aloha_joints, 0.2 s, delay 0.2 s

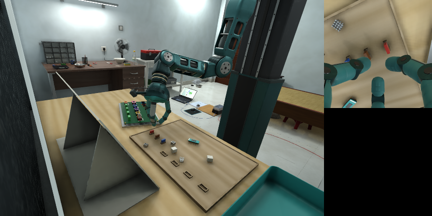R joints 5 3 99 32 -78 125, 439 26 83, 0 -1 -100, -64 -77 1, 24, tips 0 -20 153, 18 10 152, -17 10 152. Torso joints 801. Base. Camera 681 582 400, -40 -83 -39, -91 41 7
[0.083, 0.050, 1.726, 0.561, -1.368, 2.176, 0.16, 0.000, -0.020, 0.153, 0.018, 0.010, 0.152, -0.017, 0.010, 0.152, 0.801, 0.000, 0.000, 0.000]

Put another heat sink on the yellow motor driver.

[-0.224, 0.083, 1.680, 0.592, -1.392, 2.116, 0.16, 0.000, -0.020, 0.153, 0.018, 0.010, 0.152, -0.018, 0.010, 0.152, 0.800, 0.000, 0.000, 0.000]
